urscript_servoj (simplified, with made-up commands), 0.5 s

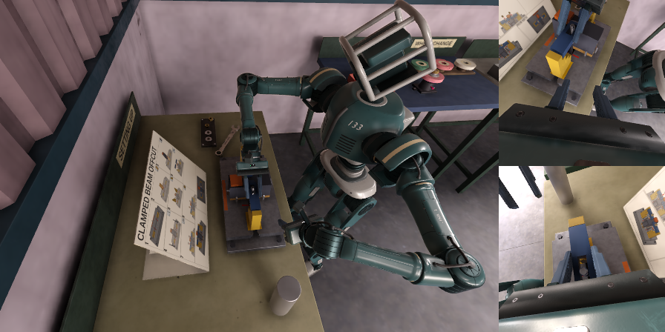R joints 86 31 -93 105 -92 40 -3, 464 53 149, 18 70 -70, 97 -25 0, 34. L joints 75 73 -74 110 -55 67 -61, 409 206 185, -1 -72 -69, -100 1 0, 44. Torso joints 467. Base. Camera 712 516 896, -29 -60 -75, -92 38 5
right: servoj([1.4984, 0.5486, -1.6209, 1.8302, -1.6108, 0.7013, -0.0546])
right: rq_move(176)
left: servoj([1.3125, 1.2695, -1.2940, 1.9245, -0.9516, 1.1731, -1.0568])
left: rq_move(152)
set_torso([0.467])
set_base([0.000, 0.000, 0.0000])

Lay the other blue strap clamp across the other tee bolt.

right: servoj([1.4850, 0.5484, -1.6264, 1.8271, -1.6232, 0.6896, -0.0578])
right: rq_move(254)
